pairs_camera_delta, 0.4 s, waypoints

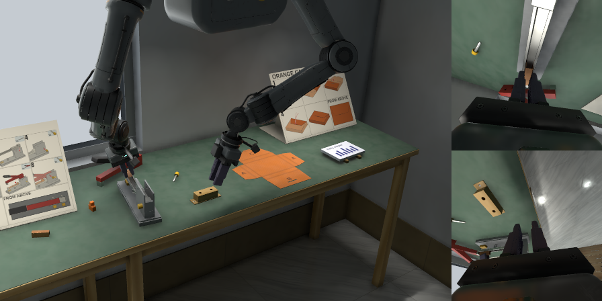R -31 91 1695, -34 89 30, 42 43 -80, 22. L -332 72 1828, 5 65 75, -88 38 -27, 12. Base. Camera 970, 4 -89 -45

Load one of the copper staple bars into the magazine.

R: position x=+0 y=+0 z=+0 | L: position x=+2 y=+1 z=+3 rotation rx=-3.5 ry=-3.3 rz=+6.4 grip=-4 | base forward=+0 left=+0 turn_left=+0.0
